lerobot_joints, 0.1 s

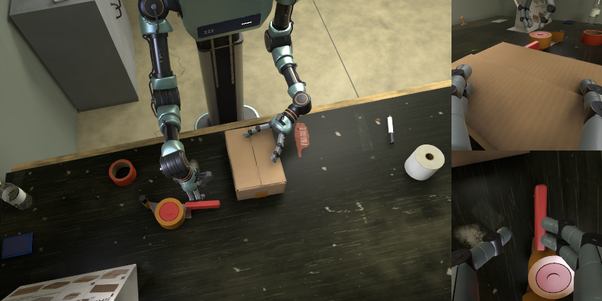R joints 32 7 78 19 -109 13, 576 -244 127, 1 20 -98, 98 -17 -2, 36, tips 0 -28 145, 12 26 146, -12 25 146. L joints -11 -3 100 73 -62 1, 461 23 119, 47 -86 -23, -88 -46 -7, 126, tips 0 75 145, 12 -74 147, -12 -76 146. Torso joints 801. Base. Camera 1084 -205 1318, -47 7 -88, 24 97 -5
{"right_j1.pos": 32.3, "right_j2.pos": 7.3, "right_j3.pos": 77.5, "right_j4.pos": 18.9, "right_j5.pos": -108.9, "right_j6.pos": 12.6, "right_grip.pos": 29, "right_thumb_x.pos": 0.0, "right_thumb_y.pos": -27.8, "right_thumb_z.pos": 145.3, "right_index_x.pos": 11.5, "right_index_y.pos": 25.5, "right_index_z.pos": 146.3, "right_middle_x.pos": -11.5, "right_middle_y.pos": 25.5, "right_middle_z.pos": 146.5, "left_j1.pos": -11.3, "left_j2.pos": -2.6, "left_j3.pos": 99.8, "left_j4.pos": 73.5, "left_j5.pos": -62.3, "left_j6.pos": 1.2, "left_grip.pos": 100, "left_thumb_x.pos": 0.0, "left_thumb_y.pos": 75.3, "left_thumb_z.pos": 145.3, "left_index_x.pos": 11.5, "left_index_y.pos": -73.7, "left_index_z.pos": 146.9, "left_middle_x.pos": -11.5, "left_middle_y.pos": -75.5, "left_middle_z.pos": 145.9, "t1.pos": 801.4, "forward.pos": 0.0, "left.pos": 0.0, "turn_left.pos": 0.0}

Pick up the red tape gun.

{"right_j1.pos": 34.7, "right_j2.pos": 5.5, "right_j3.pos": 70.3, "right_j4.pos": 7.1, "right_j5.pos": -105.2, "right_j6.pos": 11.8, "right_grip.pos": 31, "right_thumb_x.pos": 0.0, "right_thumb_y.pos": -29.2, "right_thumb_z.pos": 145.9, "right_index_x.pos": 11.5, "right_index_y.pos": 27.6, "right_index_z.pos": 146.9, "right_middle_x.pos": -11.5, "right_middle_y.pos": 27.5, "right_middle_z.pos": 147.0, "left_j1.pos": -11.3, "left_j2.pos": -2.5, "left_j3.pos": 99.3, "left_j4.pos": 73.3, "left_j5.pos": -61.8, "left_j6.pos": 1.0, "left_grip.pos": 100, "left_thumb_x.pos": 0.0, "left_thumb_y.pos": 74.2, "left_thumb_z.pos": 145.5, "left_index_x.pos": 11.5, "left_index_y.pos": -72.8, "left_index_z.pos": 147.2, "left_middle_x.pos": -11.5, "left_middle_y.pos": -79.4, "left_middle_z.pos": 144.6, "t1.pos": 801.1, "forward.pos": -0.2, "left.pos": 0.2, "turn_left.pos": 0.0}
